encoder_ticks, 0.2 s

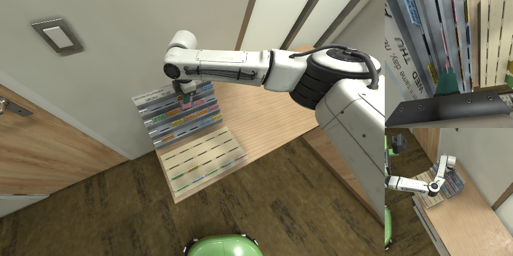R joints 20 79 -97 89 79 -83 -41, 887 189 149, 0 0 -100, -93 -37 0, 1. Torso joints 520. Base. Head -4 62. Camera 506 190 595, 47 -4 -88, -8 -100 0
2270,2946,949,3063,2948,1100,1586,1,520,0,0,2048,1999,2753

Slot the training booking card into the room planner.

2265,2935,926,3049,2939,1125,1583,0,520,0,0,2048,1998,2752
